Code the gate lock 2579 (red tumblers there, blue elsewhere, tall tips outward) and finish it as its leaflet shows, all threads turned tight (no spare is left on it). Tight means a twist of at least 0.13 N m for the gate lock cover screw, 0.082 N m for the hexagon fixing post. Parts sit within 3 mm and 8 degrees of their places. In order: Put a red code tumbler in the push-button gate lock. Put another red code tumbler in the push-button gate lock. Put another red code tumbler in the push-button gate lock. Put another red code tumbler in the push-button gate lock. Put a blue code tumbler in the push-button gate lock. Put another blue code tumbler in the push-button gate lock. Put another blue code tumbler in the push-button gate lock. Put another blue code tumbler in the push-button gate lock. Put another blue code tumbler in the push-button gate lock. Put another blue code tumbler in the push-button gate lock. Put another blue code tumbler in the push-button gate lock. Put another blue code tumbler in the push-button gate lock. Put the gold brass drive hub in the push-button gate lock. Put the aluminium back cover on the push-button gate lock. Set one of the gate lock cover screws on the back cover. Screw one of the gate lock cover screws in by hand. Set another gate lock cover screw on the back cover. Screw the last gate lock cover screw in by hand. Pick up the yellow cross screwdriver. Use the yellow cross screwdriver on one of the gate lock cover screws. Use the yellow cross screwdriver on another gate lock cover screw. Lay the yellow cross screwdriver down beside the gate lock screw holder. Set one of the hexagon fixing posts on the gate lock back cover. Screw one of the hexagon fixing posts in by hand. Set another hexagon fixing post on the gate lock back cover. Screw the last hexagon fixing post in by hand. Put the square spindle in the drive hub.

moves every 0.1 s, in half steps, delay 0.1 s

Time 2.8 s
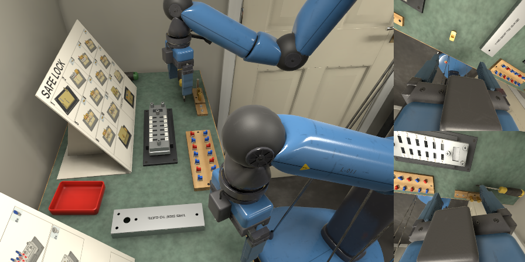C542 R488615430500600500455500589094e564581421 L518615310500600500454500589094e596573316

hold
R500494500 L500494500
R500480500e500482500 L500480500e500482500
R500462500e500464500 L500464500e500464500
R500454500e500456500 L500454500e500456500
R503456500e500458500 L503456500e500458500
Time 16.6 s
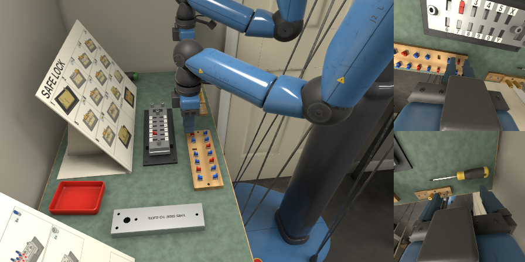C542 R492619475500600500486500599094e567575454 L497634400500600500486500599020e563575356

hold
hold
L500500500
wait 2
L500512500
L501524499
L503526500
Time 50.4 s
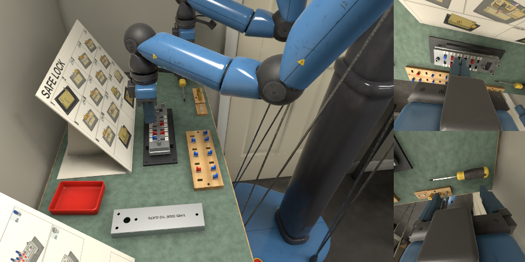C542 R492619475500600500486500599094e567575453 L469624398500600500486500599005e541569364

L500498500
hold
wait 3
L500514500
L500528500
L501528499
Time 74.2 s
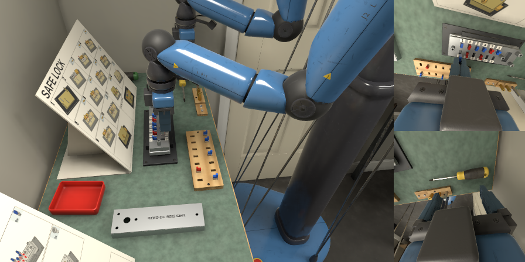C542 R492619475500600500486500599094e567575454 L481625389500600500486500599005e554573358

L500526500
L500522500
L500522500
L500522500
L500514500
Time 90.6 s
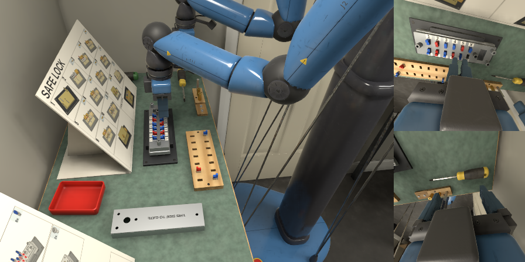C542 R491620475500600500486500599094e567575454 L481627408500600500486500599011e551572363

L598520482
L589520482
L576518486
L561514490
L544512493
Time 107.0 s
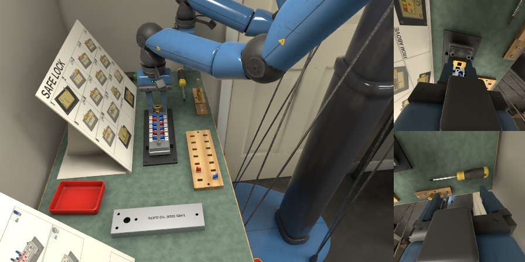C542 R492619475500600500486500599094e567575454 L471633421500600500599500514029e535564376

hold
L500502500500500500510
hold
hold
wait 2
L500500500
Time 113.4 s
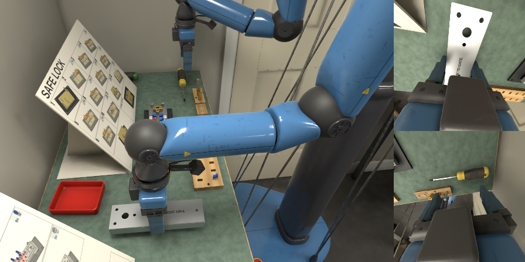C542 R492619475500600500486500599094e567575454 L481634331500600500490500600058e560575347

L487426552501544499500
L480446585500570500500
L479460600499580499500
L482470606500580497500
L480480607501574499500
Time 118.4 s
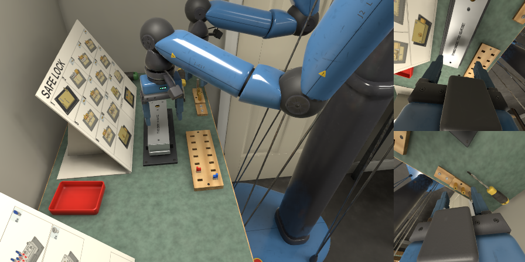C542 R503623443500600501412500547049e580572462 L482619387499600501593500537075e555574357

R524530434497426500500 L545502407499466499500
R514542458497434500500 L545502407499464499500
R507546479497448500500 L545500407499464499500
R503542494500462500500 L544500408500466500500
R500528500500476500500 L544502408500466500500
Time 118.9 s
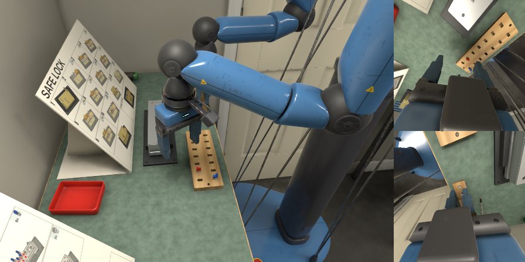C542 R507634433500600501400500492017e579572467 L494619361500600501576500565075e572576350

R500514500499488501500 L545502407497466500500
R500506500499496501500 L547500405497466500500
L545500407499464499500
L544502408499466499500
L541502411499468499500
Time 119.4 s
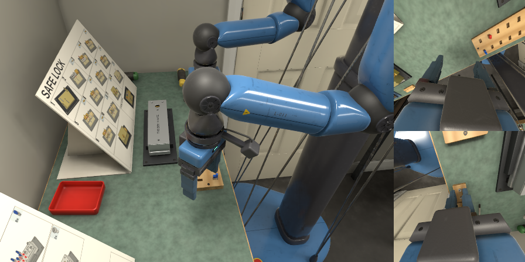C542 R507636433499600500401499486017e580572467 L507619335500600501550499587075e584575352

L533502428499474499500
L524500451497482500500
L513500473497490500500
hold
hold
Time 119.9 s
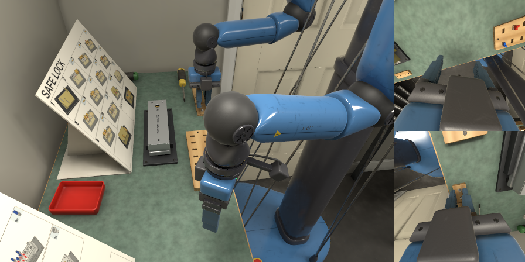C542 R507636433499600500401499486017e580572467 L513619324500600501537500593075e585574355

hold
R500514500
R499526501501500499500
R499526501
R500520500
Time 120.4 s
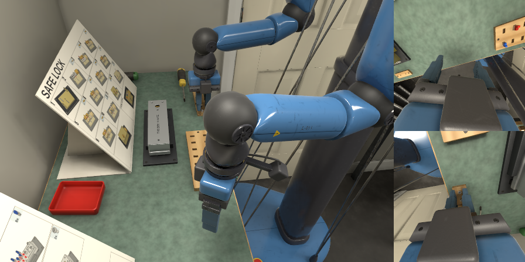C542 R507641433500600501401500486017e579572466 L513619324500600500537500593075e585574355

R500510500
hold
R500500500
R500500500500500500483
hold
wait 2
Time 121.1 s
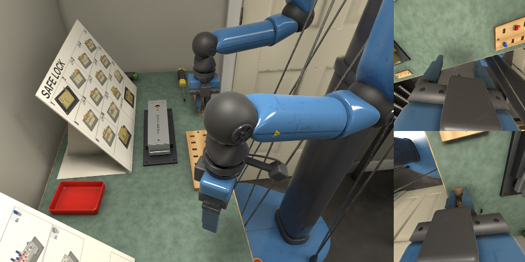C542 R507642433500600501401500486017e579572466 L513619324500600500537500593075e585574355

hold
hold
hold
hold
R500474500
R499448499
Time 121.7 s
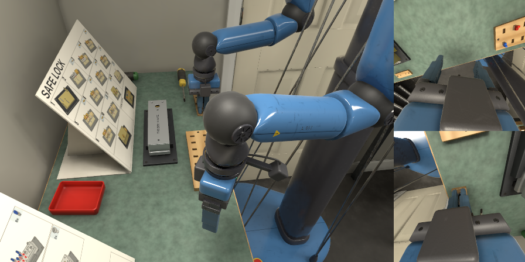C542 R507640433500600500401500486008e579572466 L513619324500600500537500593075e585574355

R494432492500498500500
R489426480499494499500
R473448456499488499500
R459478434500482500500
R451494422500480500500
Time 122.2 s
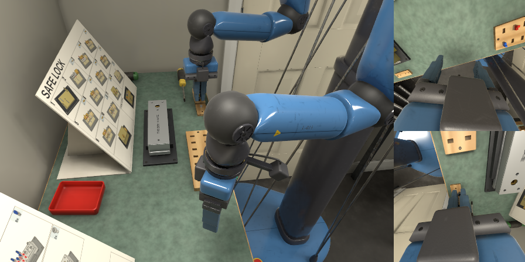C542 R501625424500600500403500478008e570574464 L513619324500600500537500593075e585574355

R448500417500480500500
R449502415500480500500
R451500417499480499500
R451500419497480500500
R451500422499480501500
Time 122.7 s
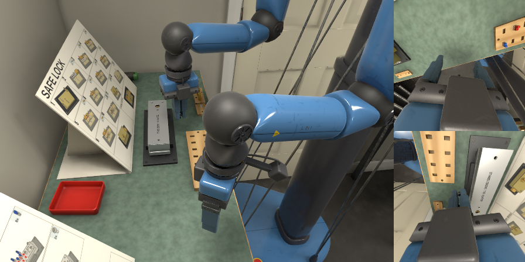C542 R487626400501600500409501459008e549575450 L513619324500600500537500593075e585574355

R456500428500482500500
R460498438500484500500
R469498452499486501500
R479500465499490501500
R489500477
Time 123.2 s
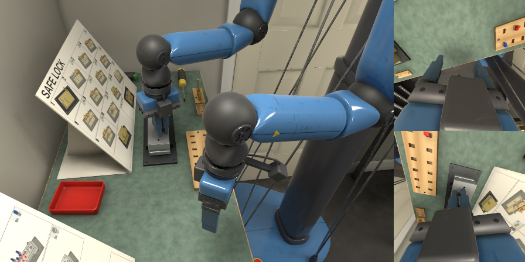C542 R477626385500600501416501446008e536571438 L512619324500600500537500593075e585574355

R494498489500498500500
hold
hold
hold
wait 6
R499508501
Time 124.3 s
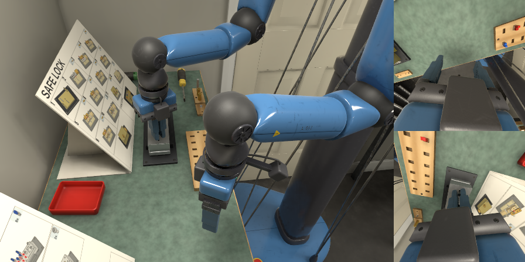C542 R476626383500600501416501446008e535571437 L513619324500600500537500593075e585574355

R499516501499500501500
R500516500
R500512500
R500506500
hold
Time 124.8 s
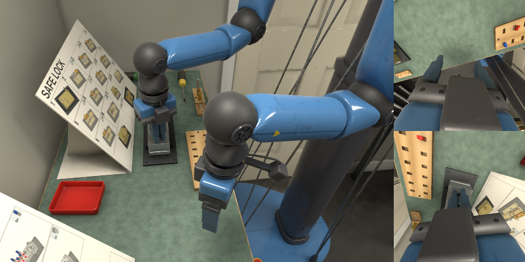C542 R476629383500600500416500446008e536571437 L513619324500600500537500593075e585574355

hold
R500502500499544499500
R500502500499588499500
R500502500500600500500
R500502500500602500500
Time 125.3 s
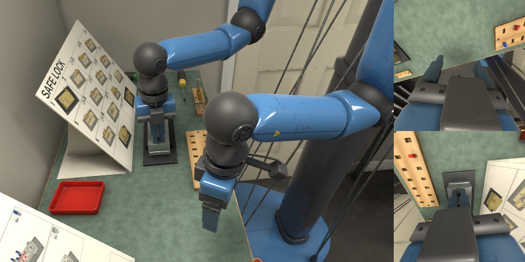C542 R476629383500600500400500494008e536571437 L513619324500600500537500593075e585574355

R500502500500604500500
R500502500501604499500
R500502500501604499500
R500502500500604500500
R500502500500604500500
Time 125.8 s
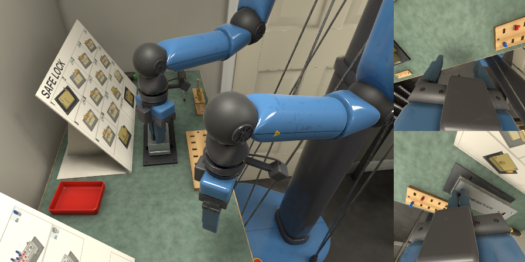C542 R476629383500600500441500580008e535571437 L513619324500600500537500593075e585574355

R500502500500604500500
R500502500500602500500
R500502500500602500500
R500502500500604500500
R500502500500604500500
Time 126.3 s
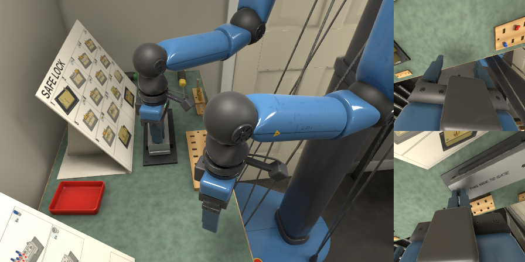C542 R476629383500600500534500594008e535571437 L513619324500600500537500593075e585574355

R500502500500604500500
R500502500500604500500
R500502500500604500500
R500502500500604500500
R500502500500604500500
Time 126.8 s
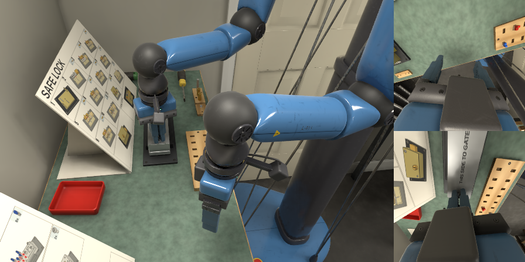C542 R476629383500600500597500523008e535571437 L513619324500600500537500593075e585574355

R500502500500604500500
R500502500500602500500
R500502500500596500500
R500502500500560500500
R500502500500520500500
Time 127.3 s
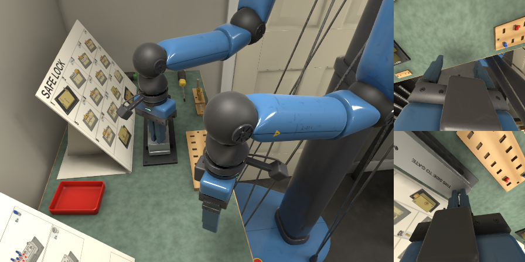C542 R476629383500600500582500443008e535571437 L513619324500600500537500593075e585574355

R500502500500504500500
hold
R500502500500500500510
R500502500500500500508
hold
hold
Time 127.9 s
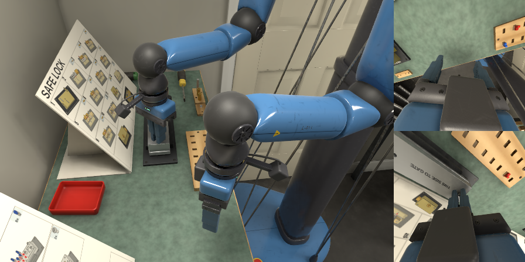C542 R476629383500600500581500441018e536571437 L513619324500600500537500593075e585575355

R500498500500492500500
R500498500500454500500
R500500500500416500500
R501500501500400500500
R500498500500394500500
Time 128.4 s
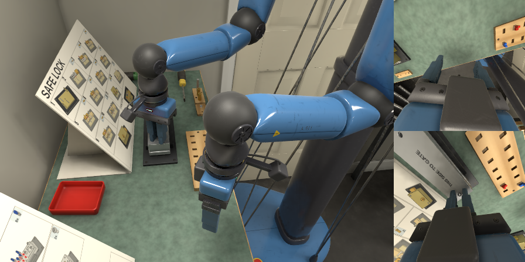C542 R476629383500600500598500482016e535571437 L513619324500600500537500593075e585574355

R500500500500394500500
R500500500500396500500
R500500500500394500500
R500500500500394500500
R500500500500396500500
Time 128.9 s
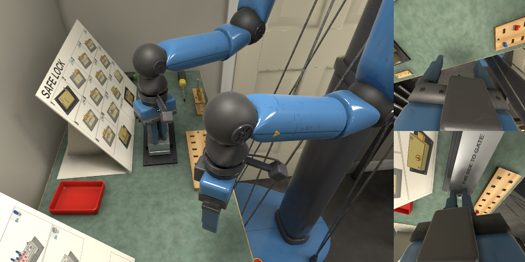C542 R476629383500600500567500575016e535571437 L513619324500600500537500593075e585574355

R500498500500396500500
R500498500500394500500
R501500501500394500500
R501500501500394500500
R500500500500394500500
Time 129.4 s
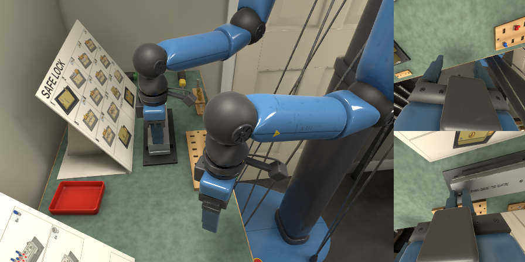C542 R476629383500600500471500596016e536571437 L513619324500600500537500593075e585574355

R500500500500396500500
R500500500500396500500
R500500500500394500500
R500500500500394500500
R500498500500394500500
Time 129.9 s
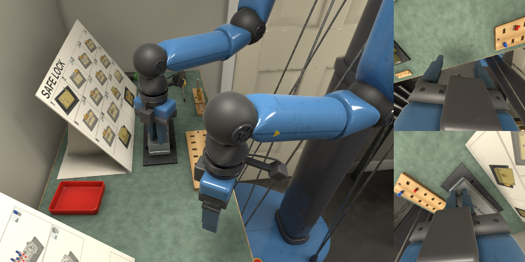C542 R476629383500600500403500526016e536571437 L513619324500600500537500593075e585574355

R500498500500394500500
R501500499500394500500
R501500499500396500500
R500500500500396500500
R500500500499394501500
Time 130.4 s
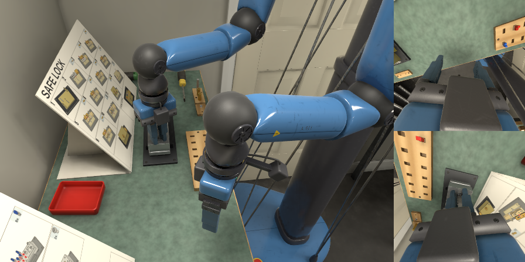C542 R476629383500600500427500431016e535571437 L513619324500600500537500593075e585574355

R500498500499394501500
R501498501500394500500
R501500501500394500500
R500500500500400500500
R500502500500428500500
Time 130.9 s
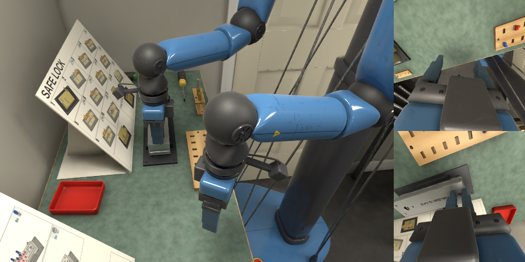C542 R476629383500600500521500402016e535571437 L513619324500600500537500593075e585574355

R500504500500458500500
R500504500500480500500
hold
hold
R500504500500500500500
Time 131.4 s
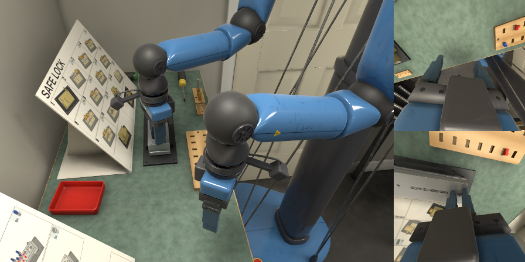C542 R476629383500600500548500412016e535571437 L513619324500600500537500593075e585574355

R500502500
R500500500
R500498500500502500484
hold
R500498500
hold
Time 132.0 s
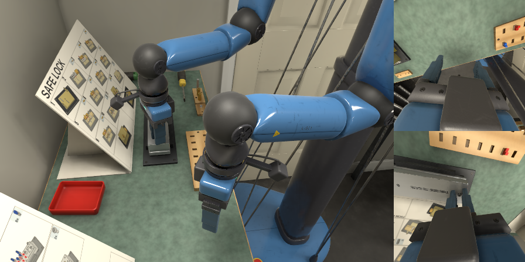C542 R476629383500600500548500412016e535571437 L513619324500600500537500593075e585574355

hold
hold
R500498500500506500500
R500498500500546500500
R500498500500588500500
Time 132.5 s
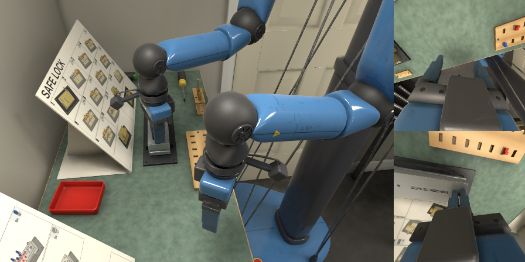C542 R476629383500600500542500409008e535571437 L513619324500600500537500593075e585574355

R500498500500604500500
R500498500500606500500
R500498500500608500500
R500498500500608500500
R500498500500608500500
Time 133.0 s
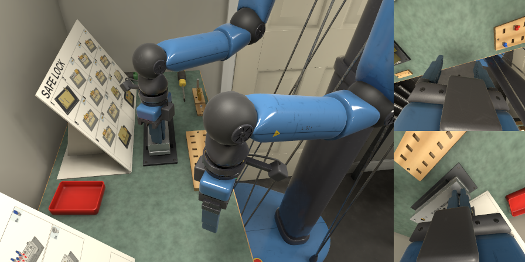C542 R476629383500600500445500416008e535571437 L513619324500600500537500593075e585574355

R500498500500608500500
R500498500500608500500
R500498500500608500500
R500498500500608500500
R500498500501608499500
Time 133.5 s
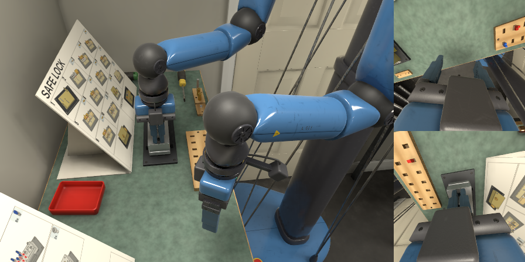C542 R476629383500600499400500505008e536571437 L513619324500600500537500593075e585574355

R500498500501608499500
R500498500500608500500
R500498500500608500500
R500498500500608500500
R500498500500608500500
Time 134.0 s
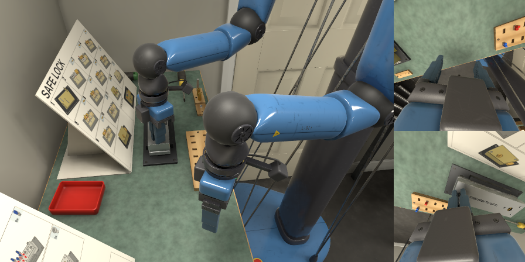C542 R476629383500600500454500589008e535571437 L513619324500600500537500593075e585574355

R500498500500608500500
R500498500500608500500
R500498500500608500500
R500498500500606500500
R500498500500608500500
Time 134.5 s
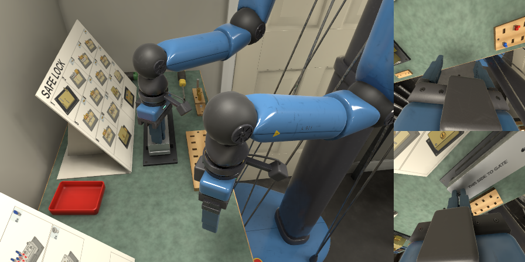C542 R476629383500600500554500584008e535571437 L513619324500600500537500593075e585574355

R500498500500608500500
R500498500500608500500
R500498500500608500500
R500498500500608500500
R500498500500608500500
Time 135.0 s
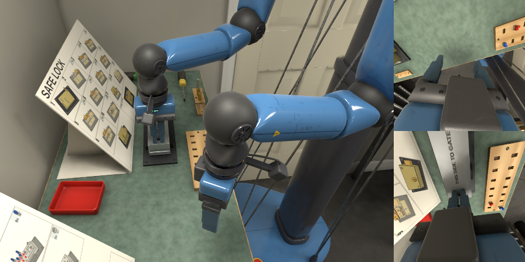C542 R476629383500600500600500496008e535571437 L513619324500600500537500593075e585574355

R500498500500600500500
R500496500500562500500
hold
hold
R500496500501500501500
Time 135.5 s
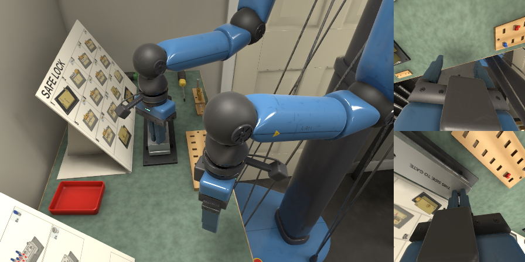C542 R476629383500600499581499442008e536571437 L513619324500600500537500593075e585574355

hold
R500496500500500500500
R500496500500500500510
R500498500500500500508
hold
hold
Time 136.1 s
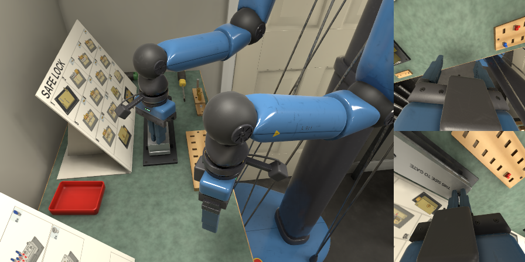C542 R476629383500600500581500441016e535571437 L513619324500600500537500593075e585574355

hold
hold
R500500500500492500500
R500500500500454500500
R501500501500416500500
R503498500500398500500
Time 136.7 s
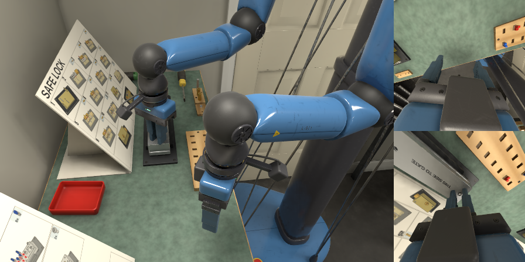C542 R476629383500600500593500463016e536571437 L513619324500600500537500593075e585574355

R501498499500394500500
R500500500500396500500
R500500500500396500500
R500500500500394500500
R500500500500394500500
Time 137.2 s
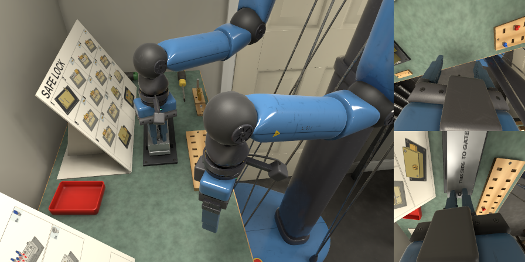C542 R476629383500600500581500559016e536571437 L513619324500600500537500593075e585574355

R500500500500394500500
R500498500500394500500
R500498500500396500500
R500500500500396500500
R501500501500394500500
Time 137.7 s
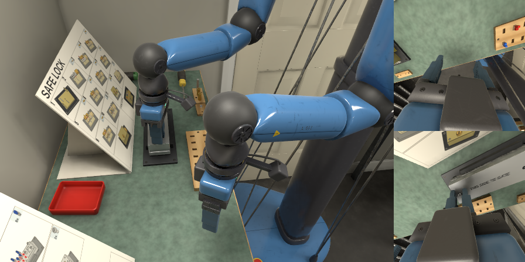C542 R476629383500600500492500600016e536571437 L513619324500600500537500593075e585574355

R501500501500394500500
R500500500500394500500
R500500500500394500500
R500498500500394500500
R500498500500394500500
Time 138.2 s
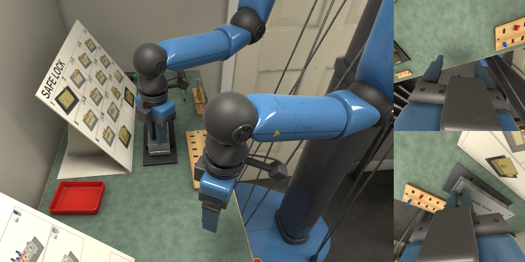C542 R476629383500600500410500544016e535571437 L513619324500600500537500593075e585574355

R500500500500396500500
R500500500500396500500
R500500500499394501500
R500500500499394501500
R500500500501394501500
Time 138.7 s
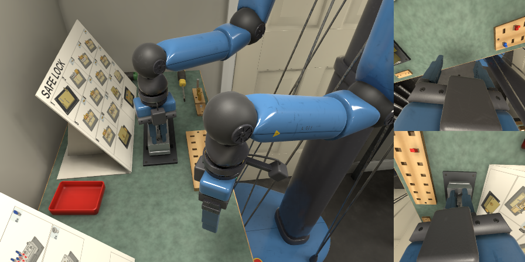C542 R476629383500600499415500447016e536571437 L513619324500600500537500593075e585574355

R500498500501396501500
R500498500500396500500
R501500501500394500500
R500500500500394500500
R500500500500400500500
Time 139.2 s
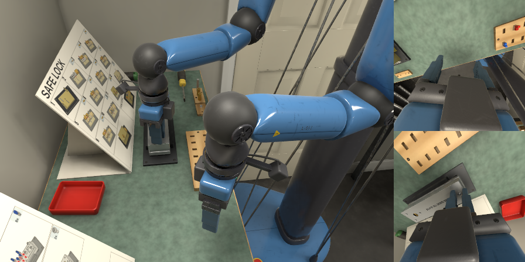C542 R476629383500600500501500400016e535571437 L513619324500600500537500593075e585574355

R500500500500426500500
R500500500500458500500
R500500500500480500500
hold
hold
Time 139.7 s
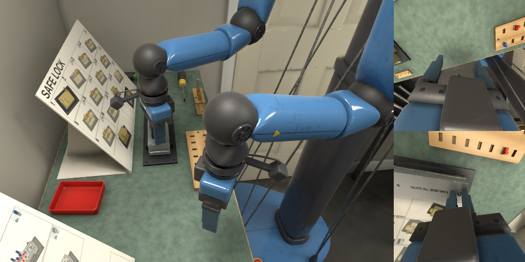C542 R476629383500600500548500413016e535571437 L513619324500600500537500593075e585574355

R501500501500502500484
hold
hold
hold
hold
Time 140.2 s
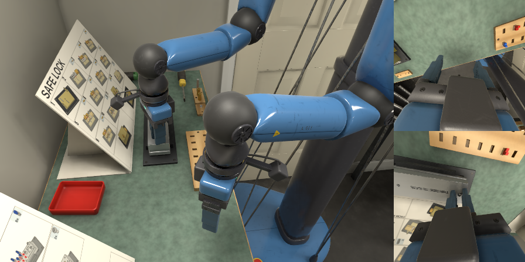C542 R476629383500600500548500412009e536571437 L513619324500600500537500593075e585574355

hold
R500498500500508500500
R500498500500546500500
R500498500500586500500
R500498500500604500500
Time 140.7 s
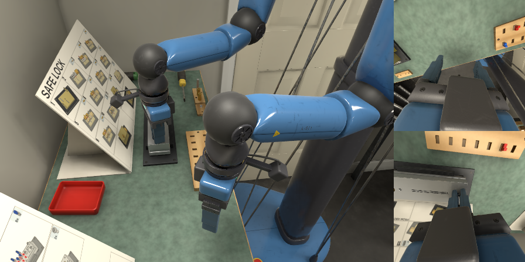C542 R476629383500600500525500403008e536571437 L513619324500600500537500593075e585574355

R500498500500608500500
R500498500500608500500
R500498500500608500500
R500498500500608500500
R500498500500608500500
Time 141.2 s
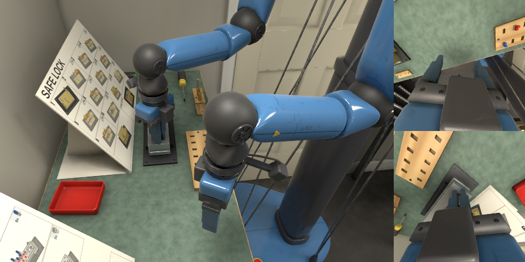C542 R476629383500600500429500429008e536571437 L513619324500600500537500593075e585574355

R500498500500608500500
R500498500500608500500
R500498500500608500500
R500498500500608500500
R500498500500608500500
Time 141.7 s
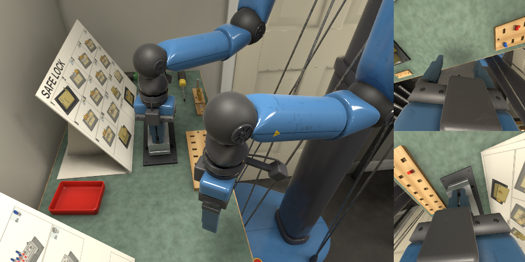C542 R476629383500600500403500526008e536571437 L513619324500600500537500593075e585574355

R500498500500608500500
R500498500500608500500
R500498500500606500500
R500498500500608500500
R500498500500608500500
